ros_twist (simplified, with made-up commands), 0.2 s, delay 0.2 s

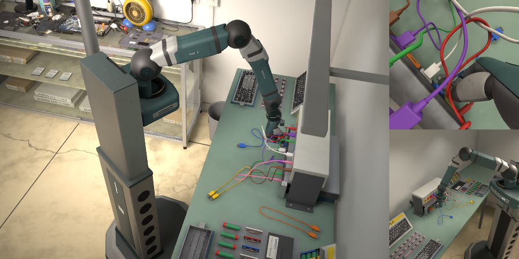R 534 -335 71, 56 -52 -64, -43 48 -77, 0, tips 51 57 110, 19 52 121, 5 40 64. Base. Camera -526 -981 1255, 46 56 -69, 77 -63 0

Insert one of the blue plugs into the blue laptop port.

twist: {linear: {x: -0.009, y: 0.011, z: 0.000}, angular: {x: 0.00, y: 0.00, z: 0.00}}
gripper: {position: 0.000}
thumb: {thumb_x: -0.005, thumb_y: 0.002, thumb_z: 0.000}
index: {index_x: 0.000, index_y: 0.000, index_z: 0.000}
middle: {middle_x: 0.000, middle_y: 0.000, middle_z: 0.000}
cmd_vel: {linear: {x: 0.000, y: 0.000}, angular: {z: 0.00}}
